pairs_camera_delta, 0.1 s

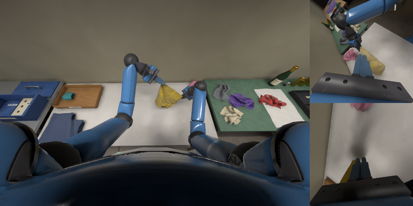R 230 -52 854, -24 22 95, 61 79 -3, 6. L 47 -129 650, 75 38 54, -57 78 24, 2. Base. Head 0 60. Camera 946, 0 -50 -87

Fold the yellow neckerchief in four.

R: position x=-1 y=-2 z=-7 rotation rx=+3.5 ry=+1.7 rz=+1.9 grip=-3 | L: position x=-12 y=+6 z=+0 rotation rx=+2.0 ry=-0.3 rz=-0.4 grip=+1 | base forward=+0 left=+0 turn_left=+0.0
